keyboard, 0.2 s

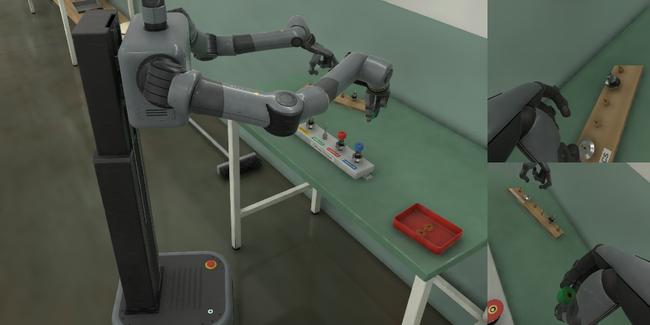R 395 788 1360, 0 100 0, 44 0 90, 19, tips 17 27 123, 25 62 125, 6 62 125, -14 43 56. L 306 858 1803, 4 100 -8, -96 2 -30, 24, tips 17 -18 108, 26 -74 109, 6 -44 75, -13 -40 66. Base. Camera 946, -1 58 81, 100 1 0

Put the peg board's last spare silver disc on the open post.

R> x15 L> a3 f1 w7 q1
